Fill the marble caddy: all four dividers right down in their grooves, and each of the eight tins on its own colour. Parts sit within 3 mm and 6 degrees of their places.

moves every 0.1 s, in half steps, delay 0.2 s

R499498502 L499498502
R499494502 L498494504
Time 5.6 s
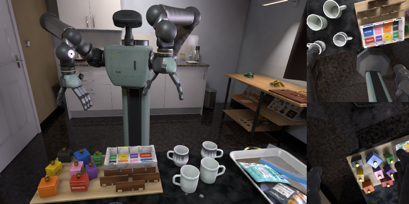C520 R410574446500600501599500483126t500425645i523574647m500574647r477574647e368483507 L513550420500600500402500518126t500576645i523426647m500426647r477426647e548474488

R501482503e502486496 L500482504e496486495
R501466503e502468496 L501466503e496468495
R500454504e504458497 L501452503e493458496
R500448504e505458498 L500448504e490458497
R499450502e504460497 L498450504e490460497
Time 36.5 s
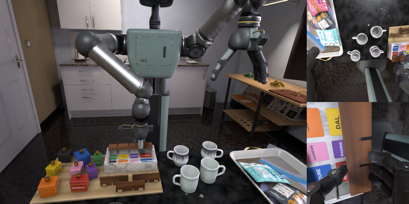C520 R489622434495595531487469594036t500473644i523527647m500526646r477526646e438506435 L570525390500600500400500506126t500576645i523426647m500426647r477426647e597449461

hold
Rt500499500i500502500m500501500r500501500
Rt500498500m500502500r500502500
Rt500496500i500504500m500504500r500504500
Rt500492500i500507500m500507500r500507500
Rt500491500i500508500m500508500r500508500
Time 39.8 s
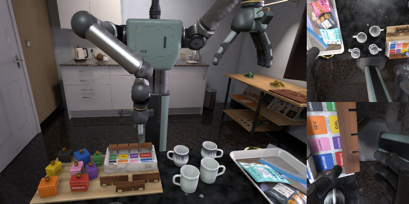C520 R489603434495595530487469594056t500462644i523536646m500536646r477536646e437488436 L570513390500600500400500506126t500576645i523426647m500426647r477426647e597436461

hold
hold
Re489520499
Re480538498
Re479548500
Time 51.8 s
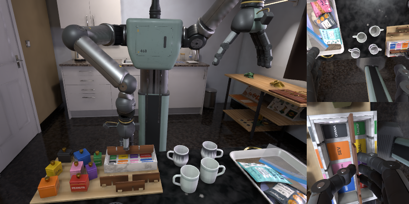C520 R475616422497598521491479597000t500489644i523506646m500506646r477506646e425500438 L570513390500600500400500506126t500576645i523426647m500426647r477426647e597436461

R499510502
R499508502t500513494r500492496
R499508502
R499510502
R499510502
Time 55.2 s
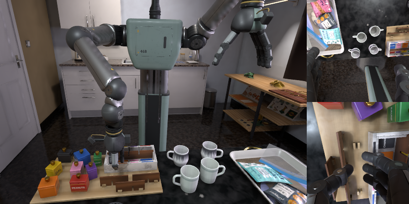C520 R468616395499600508487492599015t500483645i523516647m500516646r477516646e430501437 L570513390500600500400500506126t500576645i523426647m500426647r477426647e597436462

R499498497
R499500490
R498502483500502500500
R498504478
R499508477500502500500
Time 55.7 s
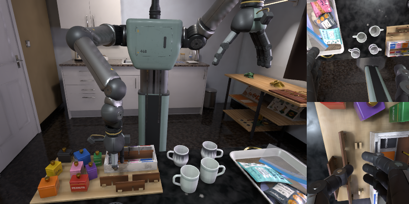C520 R468616393499600508487492599015t500483645i523516647m500516646r477516646e431502436 L570513390500600500400500506126t500576645i523426647m500426647r477426647e597436461

R499512477
R500516487e521534502
R498520495t500501500i500498500m500499500r500499500
R498522499i500499500m500500501r500499500
R499520502t500506498i500497499m500498499r500497499
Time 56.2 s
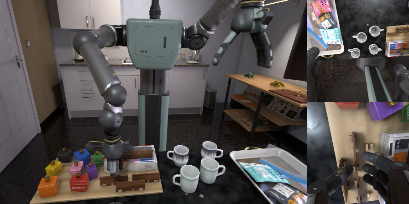C520 R468620387499600508489492599015t500483645i523516647m500516646r477516646e437508436 L570513390500600500400500506126t500576645i523426647m500426647r477426647e597436462

R498516504t500501500i500499500m500498500r500499500
R498512504t500503499i500498499r500499500
Rt500499501i500500501m500500501r500501501
Rt500503501i500497501m500497501r500497501
Ri500496500m500495500r500496500
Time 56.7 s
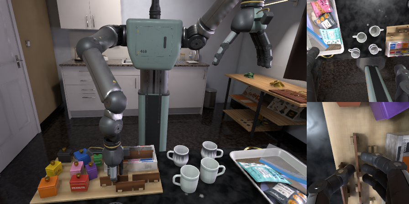C520 R468625387499600508489492599011t500486644i523513646m500514646r477514646e438511437 L570513390500600500400500506126t500576645i523426647m500426647r477426647e597436462

Rt500504501i500495500m500494500r500495500
Rt500505500i500494500m500494500r500494500
Rt500505500i500495500m500495500r500495500
Rt500501500i500495500m500495500r500495500
Rt500505498i500498499m500497499r500498499
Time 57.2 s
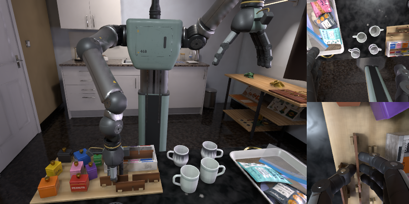C520 R468625387499600508489492599002t500489645i523509647m500509647r477509647e438511436 L570513390500600500400500506126t500576645i523426647m500426647r477426647e597436462

Rt500511495i500495497m500495497r500496498
Rt500516492i500493496m500493496r500494497
Rt500516492
R499496502i500492497m500492497r500493497
R499486502
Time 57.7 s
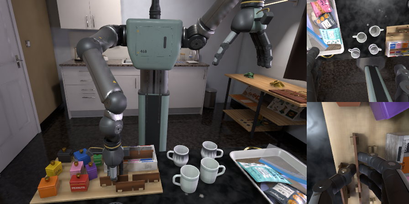C520 R468625387499600508489492599000t500491645i523507647m500507647r477508647e438511436 L570513390500600500400500506126t500576645i523426647m500426647r477426647e597436461

R498470504
R499454506500504500500
R500442509500510500500
R505440521500526500500
R508450536500544500500
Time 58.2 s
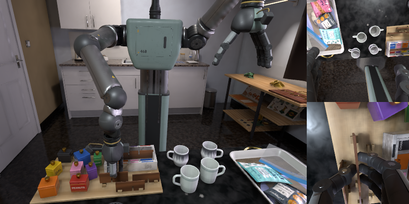C520 R468618387499600508491492599000t500491645i523507647m500507647r477508647e434505436 L570513390500600500400500506126t500576645i523426647m500426647r477426647e597436462

R512468550500560500500
R514484558500576500500
R517496566500586500500
R519498570500594500500
R519498570500594500500e458526518
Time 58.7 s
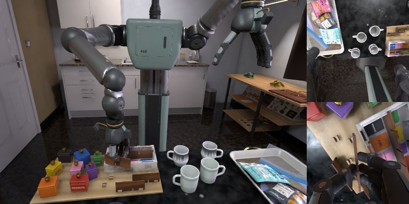C520 R472609398503600507543493590000t500491645i523507647m500507647r477508647e419504440 L570513390500600500400500506126t500576645i523426647m500426647r477426647e597436462

R518500567500590500500e465524518
R517500561500582500500e474524515
R515500551501568498500
R510502537501548498500
R506504523503532499500
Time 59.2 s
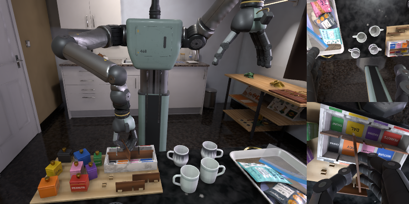C520 R477609416507600503595493531000t500491645i523507647m500507647r477508647e410511444 L570513390500600500400500506126t500576645i523426647m500426647r477426647e597436461

R503502511
R502500505500504500500
hold
hold
R499500502
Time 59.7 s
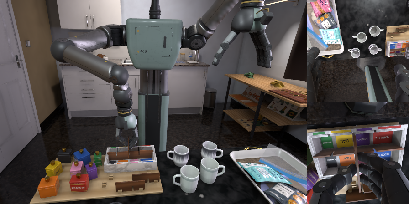C520 R478609420507600502599492511000t500491645i523507647m500507647r477508647e409513445 L570513390500600500400500506126t500576645i523426647m500426647r477426647e597436461

R499504502502500496500
R499506502503502495500
R497508501504502497500
R497508501503500499500
R499510502503500499500
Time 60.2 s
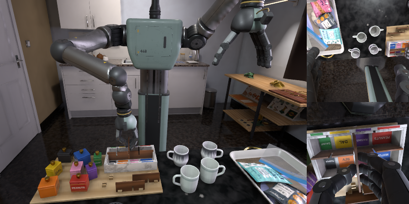C520 R478611419510599504599490510000t500491645i523507647m500507647r477508647e408514446 L570513390500600500400500506126t500576645i523426647m500426647r477426647e597436461

R500508500504500500500
R501506498506500501500
R501506498509500500500
R499506497
R499504497
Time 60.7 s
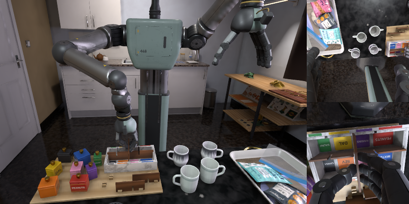C520 R478613419510599509599490509000t500491645i523507647m500507647r477508647e411515445 L570513390500600500400500506126t500576645i523426647m500426647r477426647e597436461

R499502502496500500500
R499504506493500501500
R498506508491500500500
R499508506490500497500
R500508504494500499500
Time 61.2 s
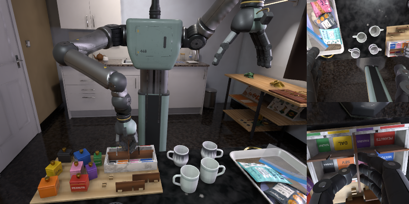C520 R478615419509599506599490510000t500491645i523507647m500507647r477508647e410516445 L570513390500600500400500506126t500576645i523426647m500426647r477426647e597436461

R498508504
R499508502
R499510502
R501510503
R501510503
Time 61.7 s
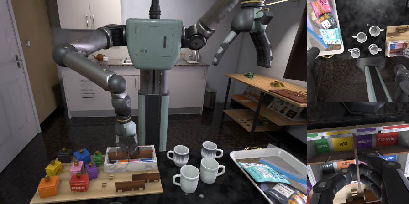C520 R478618419510599503599490510000t500491645i523507647m500507647r477508647e409518446 L570513390500600500400500506126t500576645i523426647m500426647r477426647e597436461

R499508502
R498508504
R498510504
R499510502
R499508502
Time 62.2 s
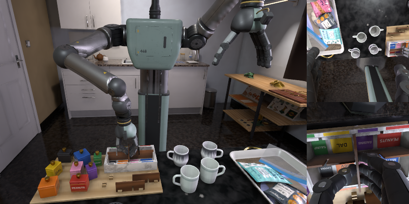C520 R478621419510599503599490510000t500491645i523507647m500507647r477508647e410520447 L570513390500600500400500506126t500576645i523426647m500426647r477426647e597436461

R499508502
hold
hold
R499500502
Rm500491496r500492496
